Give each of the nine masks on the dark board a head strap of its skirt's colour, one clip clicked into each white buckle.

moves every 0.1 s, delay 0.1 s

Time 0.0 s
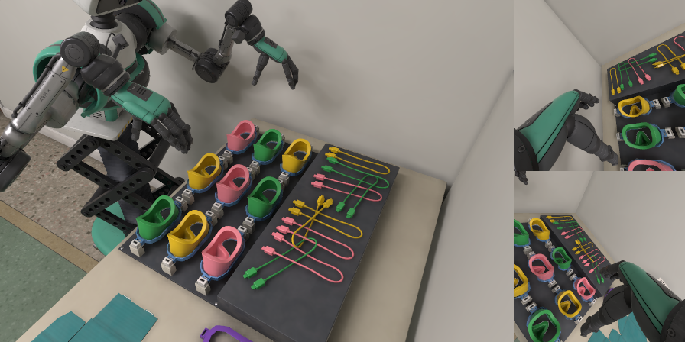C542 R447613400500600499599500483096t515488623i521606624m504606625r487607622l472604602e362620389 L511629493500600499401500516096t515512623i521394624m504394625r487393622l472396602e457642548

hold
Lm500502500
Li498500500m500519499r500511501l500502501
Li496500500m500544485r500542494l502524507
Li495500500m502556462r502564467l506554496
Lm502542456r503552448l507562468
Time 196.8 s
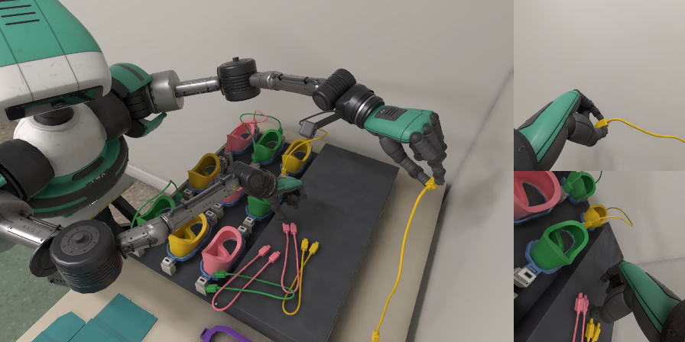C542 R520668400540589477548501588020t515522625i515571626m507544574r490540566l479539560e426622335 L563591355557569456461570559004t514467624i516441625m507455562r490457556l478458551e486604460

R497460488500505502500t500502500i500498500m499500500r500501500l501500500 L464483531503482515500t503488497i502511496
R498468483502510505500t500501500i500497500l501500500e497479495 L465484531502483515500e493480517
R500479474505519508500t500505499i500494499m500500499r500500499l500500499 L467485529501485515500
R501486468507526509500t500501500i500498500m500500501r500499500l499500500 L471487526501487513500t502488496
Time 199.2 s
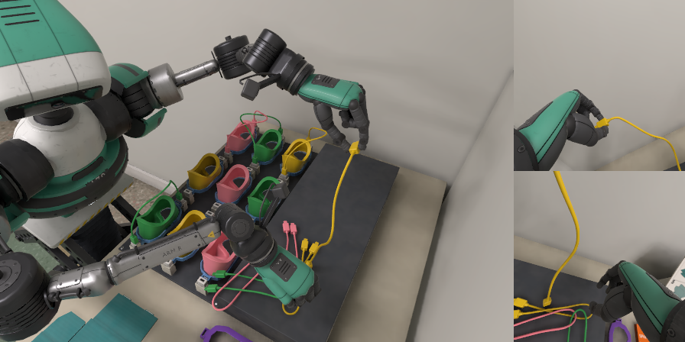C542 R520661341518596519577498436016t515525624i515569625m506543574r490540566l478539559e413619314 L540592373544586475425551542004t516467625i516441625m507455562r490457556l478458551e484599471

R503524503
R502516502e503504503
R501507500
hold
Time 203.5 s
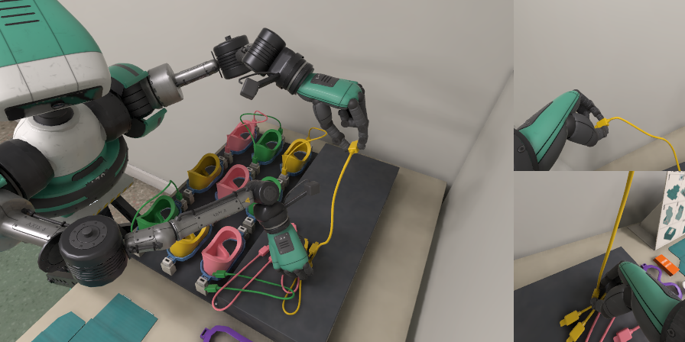C542 R528677365540589520518514403003t515533624i516559625m506544572r490540564l479539558e428627340 L540592373544586475425551542004t516467624i516441625m507455562r490457556l478458551e484600471

R497481495t501513496m500500497r500500497l501501497
R495469490m500500497
R493465487m500500497r500500497e494481485
R493470488m500500497r500500497l500500498
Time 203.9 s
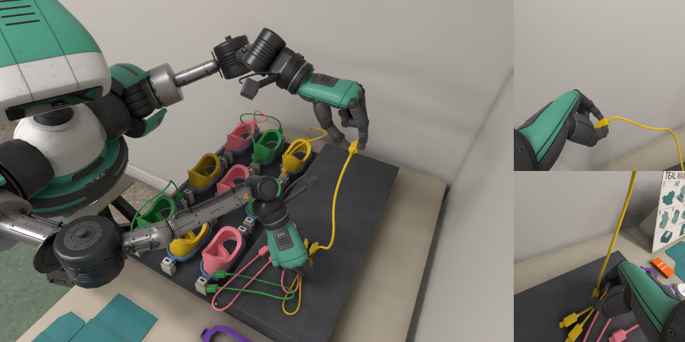C542 R527668362540589520518514403003t515533624i516559625m506544569r490540561l479540555e427622336 L540592373544586475425551542004t516467624i516441625m507455562r490457556l478458551e484600471

R495481491
R497491496m500500497r500501497l500500498
R499498500
Rm500500497l500501499
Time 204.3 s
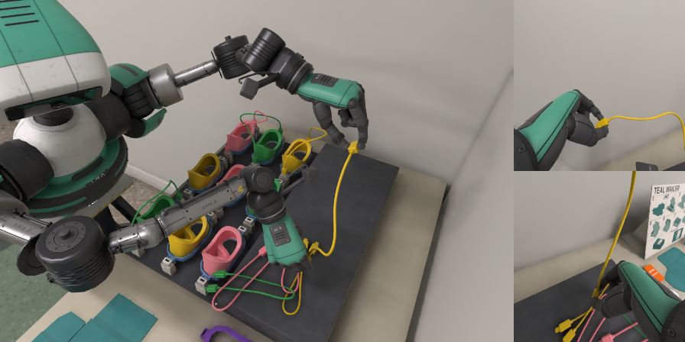C542 R525662359540589520518514403003t515533624i516559626m506544566r490540558l479540552e426620333 L540592373544586475425551542004t516467624i516441625m507455562r490457556l478458551e484600471

hold
Rm500501498r499501499l500501499
B493500500
B481499500
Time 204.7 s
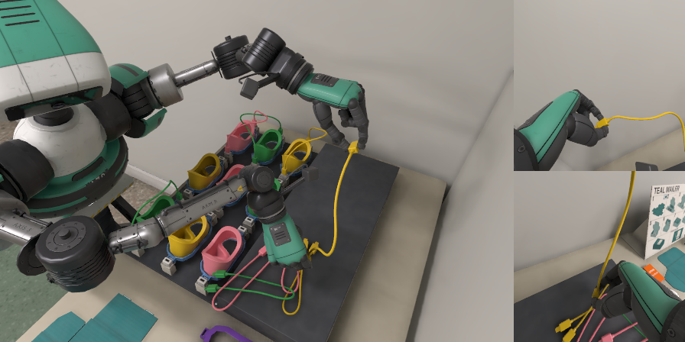C542 R525662359540589520518514403003t515533624i516559626m506545563r490542556l478541551e425619334 L540592373544586475425550542004t516467624i516441625m507455562r490457556l478458551e483600471

Rt502512497r500502499l500501500 B465498499
Lt500488496i501512496 B452497499
B442497499
R497497502499500499500 B436497500
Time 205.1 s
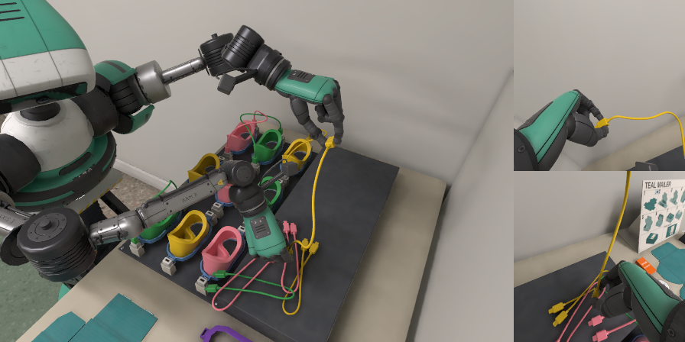C542 R509662367540589520518514403004t515533624i516559626m506545563r490543556l478542551e410619341 L524592380544586475425550542004t516467624i516441625m507455562r490457556l478458551e468599479

B433497499
B434497499
B439497499
R499499499 B446498500
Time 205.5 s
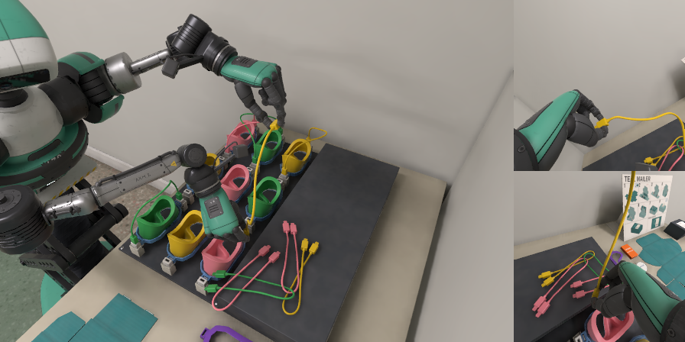C542 R486661379541589519518513402004t515533624i516559626m506545563r490543556l478542551e387620354 L500592393544586475425551542004t515466624i516441625m507455562r490457556l478458551e445600491

B456498500
B469499500
B485499500
hold
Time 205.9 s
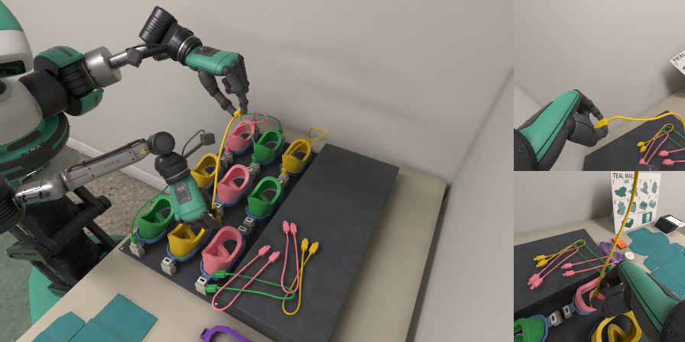C542 R473661386541589519518513402004t515533624i516559626m506545563r490543556l478542551e374620360 L487591400544586474425551542004t515466624i516441625m507455562r490457556l478458551e433600498

hold
hold
hold
hold
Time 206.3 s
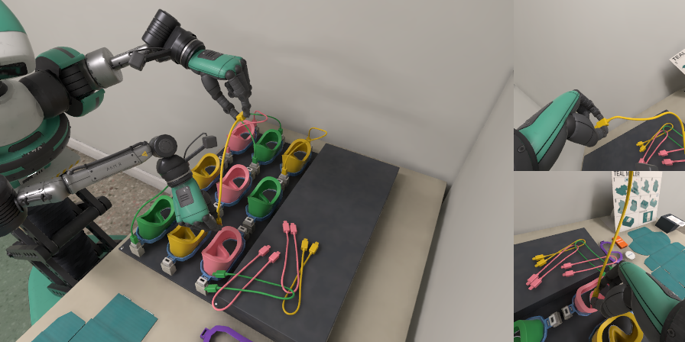C542 R475662385540589520518513402004t515533624i516559626m506545563r490543556l478542551e375620360 L489592398543586475425550542004t515466624i516441625m507455562r490457556l478458551e433600497

hold
hold
hold
hold
